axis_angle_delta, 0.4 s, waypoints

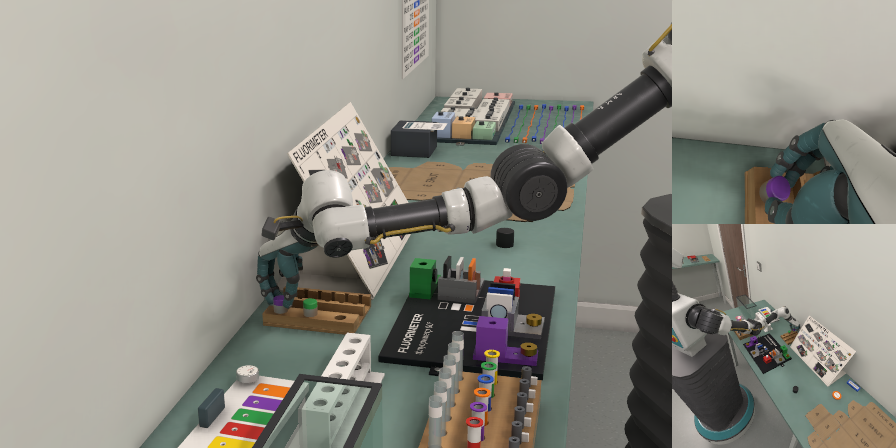R 630 -403 34, 0 0 -100, 50 -87 0, 16, tips 15 32 124, 24 64 125, 6 63 125, -10 40 64, -21 39 57. Base. Camera 871 993 670, -22 -91 -34, -97 24 -3

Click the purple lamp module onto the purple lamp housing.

position: -0.1 0.0 2.4; rotation: -0.09 -0.16 -0.98 0.6; gripper: 0.1; thumb: 0.0 0.8 -0.2; index: -0.1 -0.6 -0.2; middle: 0.0 -0.5 -0.2; ring: 0.0 0.0 -0.4; little: 0.1 0.1 -0.3
base: 0.0 0.0 0.0
